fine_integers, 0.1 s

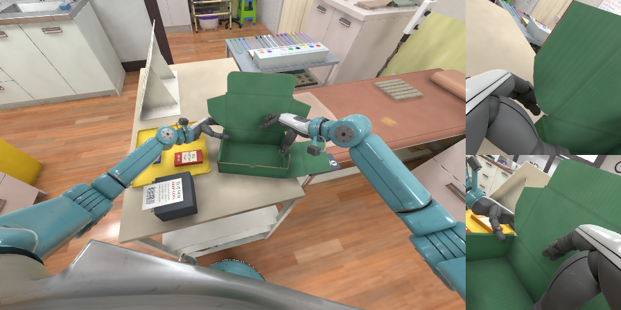R 541 -36 127, 2 41 -91, 72 63 30, 96, tips 15 -12 123, 21 101 126, 4 106 126. L 597 138 73, 13 -96 -27, -97 -18 18, 61, tips 16 -8 125, 21 -84 126, 4 -84 125. Base. Head 12 54. Camera 145 15 554, 57 12 -81, 21 -98 0
54061,-3602,12656,-11512,-26982,-5974,9600,1483,-1231,12292,2074,10125,12562,399,10572,12570,59656,13781,7270,16005,-11568,10335,6078,1589,-838,12467,2112,-8413,12561,403,-8419,12510,0,0,0,2083,9440

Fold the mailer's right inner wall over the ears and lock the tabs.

54453,-6516,12485,-13299,-25336,-6056,9543,1514,-1188,12370,2088,10543,12403,406,10595,12566,59491,13820,6371,16040,-11754,10358,4521,-175,-1630,12158,2107,-8401,12561,407,-8408,12514,4,-9,1,2079,9440
